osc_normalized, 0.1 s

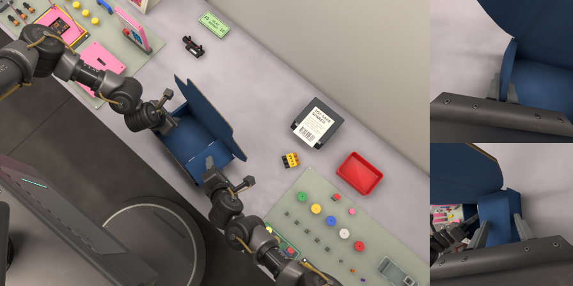R 423 -82 83, 48 53 -70, -4 -78 -62, 54. L 477 134 25, 44 -9 -90, -21 -98 0, 9. Base. Camera 244 -231 1222, 20 17 -97, 62 -79 -1

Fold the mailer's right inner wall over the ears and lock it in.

[0.009, 0.021, -0.023, -0.106, -0.002, -0.027, 0.03, 0.000, 0.000, 0.000, 0.000, 0.000, 0.000, 0.92, 0.000, 0.000, 0.000]
